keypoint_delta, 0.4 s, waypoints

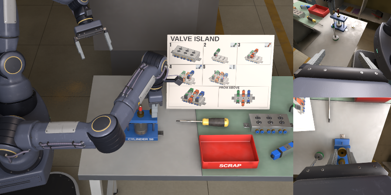R 22 1114 1132, 0 100 -1, 11 -1 -99, 29. L -208 1059 1421, 35 65 -67, -91 6 -41, 110. Base. Camera 2037, 0 68 73, 100 0 0

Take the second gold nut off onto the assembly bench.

R501480500503500471496500529 L500500500500500500500499500 B500500500
